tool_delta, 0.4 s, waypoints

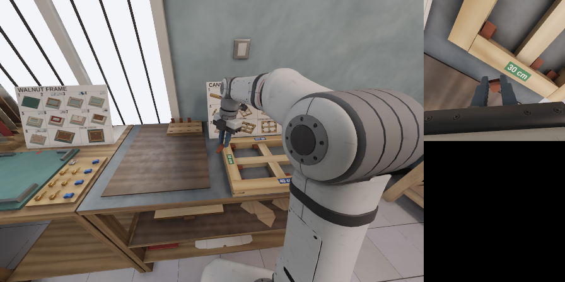R 51 367 480, -8 99 -7, 70 1 -72, 19. Base. Camera 461, 0 60 80, 100 0 0

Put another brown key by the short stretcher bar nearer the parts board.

R504620501508456528499 B500500500
